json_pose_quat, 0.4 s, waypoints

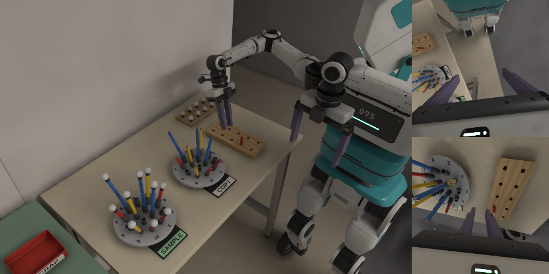R 289 -460 144, 8 37 -93, -98 -14 -14, 30. L 372 -29 356, 0 0 -100, 0 100 0, 128. Base. Camera 1049 285 988, -50 -57 -65, -75 66 0
{"right": {"position": [0.289, -0.460, 0.144], "rotation": [0.169, -0.751, 0.632, 0.089], "gripper": 0.030}, "left": {"position": [0.372, -0.029, 0.356], "rotation": [0.001, 0.000, -1.000, 0.000], "gripper": 0.128}, "base": [0.000, 0.000, 0.000]}

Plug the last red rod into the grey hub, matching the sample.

{"right": {"position": [0.235, -0.420, 0.115], "rotation": [0.134, -0.752, 0.625, 0.158]}}
